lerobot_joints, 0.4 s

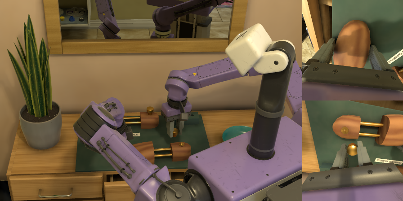R joints 112 24 60 93 86 83 -136, 517 -83 95, 1 0 -100, 15 99 0, 26. L joints 110 16 41 75 -20 -64 -67, 560 90 25, -11 -24 -97, 91 -41 0, 85. Torso joints 721. Base. Camera -552 724 1173, 68 -45 -58, -53 -85 3
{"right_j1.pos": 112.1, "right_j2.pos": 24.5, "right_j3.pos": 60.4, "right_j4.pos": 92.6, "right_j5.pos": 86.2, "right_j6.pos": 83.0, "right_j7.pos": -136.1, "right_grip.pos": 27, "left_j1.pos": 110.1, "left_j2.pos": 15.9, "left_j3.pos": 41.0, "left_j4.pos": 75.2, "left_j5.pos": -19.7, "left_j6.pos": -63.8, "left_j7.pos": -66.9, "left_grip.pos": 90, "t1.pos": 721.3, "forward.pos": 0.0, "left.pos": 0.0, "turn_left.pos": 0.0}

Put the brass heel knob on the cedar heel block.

{"right_j1.pos": 116.2, "right_j2.pos": 29.3, "right_j3.pos": 60.4, "right_j4.pos": 103.0, "right_j5.pos": 85.6, "right_j6.pos": 83.1, "right_j7.pos": -148.4, "right_grip.pos": 1, "left_j1.pos": 110.0, "left_j2.pos": 15.9, "left_j3.pos": 41.0, "left_j4.pos": 75.1, "left_j5.pos": -19.6, "left_j6.pos": -63.9, "left_j7.pos": -66.9, "left_grip.pos": 80, "t1.pos": 721.3, "forward.pos": 0.2, "left.pos": 0.0, "turn_left.pos": 0.0}
